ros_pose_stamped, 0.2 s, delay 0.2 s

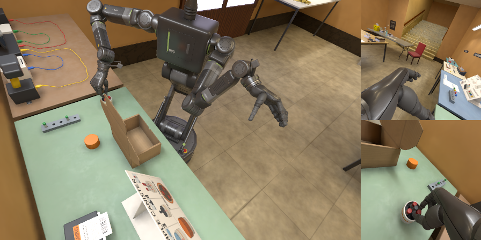R 352 -316 866, 0 11 -99, 100 1 0, 1, tips 15 35 124, 16 58 126, 6 45 63, -10 43 56, -22 42 51. L 389 498 1185, 81 27 -51, 25 -96 -12, 96, tips 15 12 123, 21 -106 124, 4 -106 125, -13 -107 122, -28 -104 102. Base. Camera 943 334 1648, -63 -18 -76, -42 90 14
right_pose: {position: {x: 0.3522, y: -0.3159, z: 0.8658}, orientation: {x: -0.703, y: -0.709, z: -0.039, w: 0.036}}
right_gripper: {position: 0.0013}
right_thumb: {thumb_x: 0.0150, thumb_y: 0.0350, thumb_z: 0.1241}
right_index: {index_x: 0.0159, index_y: 0.0576, index_z: 0.1255}
right_middle: {middle_x: 0.0064, middle_y: 0.0451, middle_z: 0.0632}
right_ring: {ring_x: -0.0104, ring_y: 0.0426, ring_z: 0.0561}
right_little: {little_x: -0.0220, little_y: 0.0417, little_z: 0.0510}
left_pose: {position: {x: 0.3891, y: 0.4980, z: 1.1850}, orientation: {x: -0.866, y: -0.080, z: -0.481, w: 0.112}}
left_gripper: {position: 0.0960}
left_thumb: {thumb_x: 0.0150, thumb_y: 0.0120, thumb_z: 0.1231}
left_index: {index_x: 0.0211, index_y: -0.1056, index_z: 0.1242}
left_middle: {middle_x: 0.0040, middle_y: -0.1062, middle_z: 0.1253}
left_ring: {ring_x: -0.0126, ring_y: -0.1069, ring_z: 0.1215}
left_little: {little_x: -0.0281, little_y: -0.1044, little_z: 0.1022}
base: {forward: 0.0000, left: 0.0000, turn_left: 0.000}

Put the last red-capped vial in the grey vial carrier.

right_pose: {position: {x: 0.3522, y: -0.3160, z: 0.8612}, orientation: {x: -0.703, y: -0.709, z: -0.039, w: 0.036}}
right_gripper: {position: 0.0000}
right_thumb: {thumb_x: 0.0150, thumb_y: 0.0360, thumb_z: 0.1241}
right_index: {index_x: 0.0159, index_y: 0.0566, index_z: 0.1255}
right_middle: {middle_x: 0.0063, middle_y: 0.0451, middle_z: 0.0630}
right_ring: {ring_x: -0.0106, ring_y: 0.0428, ring_z: 0.0557}
right_little: {little_x: -0.0213, little_y: 0.0410, little_z: 0.0510}
left_pose: {position: {x: 0.3894, y: 0.4978, z: 1.1849}, orientation: {x: -0.866, y: -0.080, z: -0.481, w: 0.112}}
base: {forward: 0.0001, left: 0.0000, turn_left: 0.000}
